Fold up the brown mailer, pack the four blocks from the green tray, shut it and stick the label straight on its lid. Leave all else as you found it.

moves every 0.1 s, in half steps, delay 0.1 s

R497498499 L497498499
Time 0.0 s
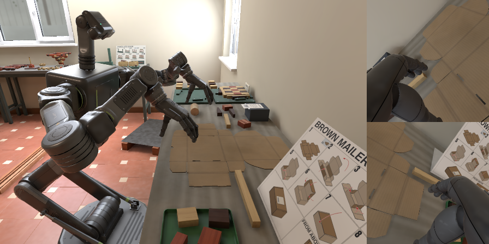C523 R494590430500600500598500480096t515488623i521606624m504606625r487607622l472604602e432567370 L517591524500600500402500520096t515512623i521394624m504394625r487393622l472396602e475575599

R497490499 L497490499
R496474501499500498500e495480503 L496474501499500498500e499500488
R497456502e492462506 L496454501e495494482
R497444502e488450508 L497444502e493482478
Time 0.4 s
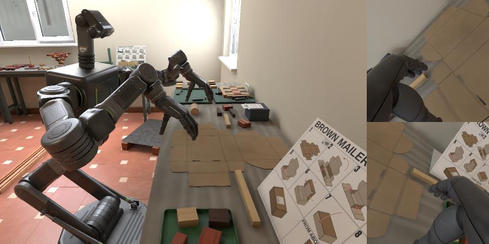C523 R494587430500600500598500480096t515488623i521606624m504606625r487607622l472604602e432565370 L517587524500600500402500520096t515512623i521394624m504394625r487393622l472396602e475575598

R496446501e488450508 L498446501e495476479
R499454498e489454505 L500454500e495476482
R502466499e491462504 L502466499e493482483
R503478501501500502500e489468505 L501478497501500502500e490490485
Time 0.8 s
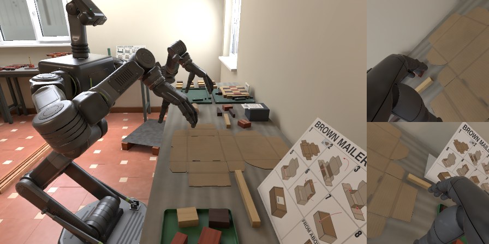C523 R493577430501600500598499480096t515488623i521606624m504606625r487607622l472604602e429555371 L517577524500600500402501520096t515512623i521394624m504394625r487393622l472396602e474570594

Re492482503 L500492500e491500487
Le495506493
R497502499
hold
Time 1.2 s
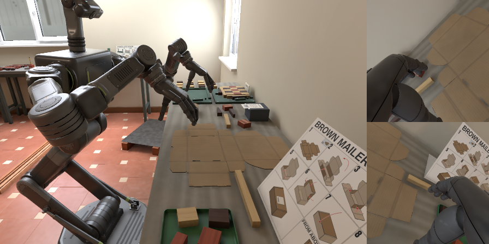C523 R494575430499600500598501480096t515488623i521606624m504606625r487607622l472604602e428551372 L517575524499600500402499520096t515512623i521394624m504394625r487393622l472396602e472570592

hold
hold
B495497507
B484489521
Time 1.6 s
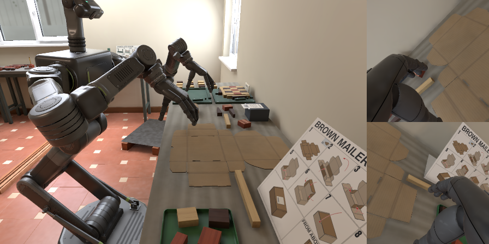C523 R494575430500600500598500480096t515488623i521606624m504606625r487607622l472604602e428551372 L517575524500600500402500520096t515512623i521394624m504394625r487393622l472396602e472570592

B471479537
B463473547
B461471550
B466475544
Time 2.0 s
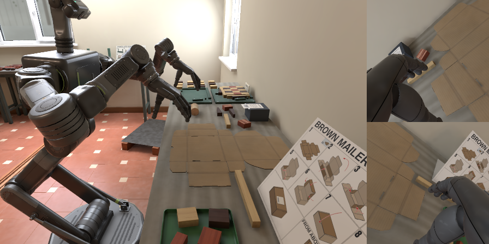C523 R486575437500600500600500491096t515488623i521606624m504606625r487607622l472604602e428550371 L498575533500600500400500509096t515512623i521394624m504394625r487393622l472396602e450570594

B477483530
B491493513
hold
hold
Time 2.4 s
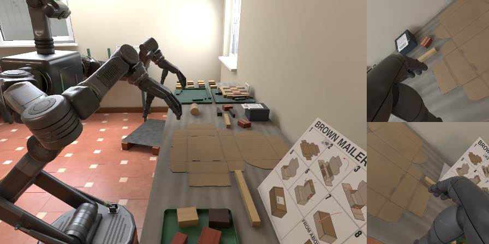C523 R480575439500600500600500499096t515488623i521606624m504606625r487607622l472604602e428551370 L485574536500600500400500501096t515512623i521394624m504394625r487393622l472396602e428570594

hold
hold
hold
hold
